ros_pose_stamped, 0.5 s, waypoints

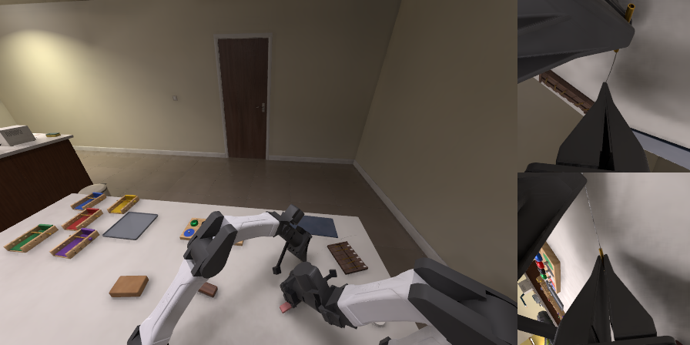R 330 -106 21, 64 45 -63, -50 -38 -78, 3. L 376 -154 27, 5 -67 -74, 77 49 -40, 0. Camera -69 5 672, 87 5 -48, 5 -100 0
right_pose: {position: {x: 0.3297, y: -0.1061, z: 0.0212}, orientation: {x: -0.805, y: 0.407, z: -0.204, w: 0.380}}
right_gripper: {position: 0.0027}
left_pose: {position: {x: 0.3763, y: -0.1541, z: 0.0271}, orientation: {x: 0.392, y: 0.845, z: -0.318, w: 0.175}}
left_gripper: {position: 0.0000}

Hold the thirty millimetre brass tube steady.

right_pose: {position: {x: 0.3297, y: -0.1060, z: 0.0214}, orientation: {x: -0.805, y: 0.406, z: -0.204, w: 0.380}}
right_gripper: {position: 0.0015}
left_pose: {position: {x: 0.3695, y: -0.1437, z: 0.0278}, orientation: {x: 0.388, y: 0.845, z: -0.319, w: 0.182}}
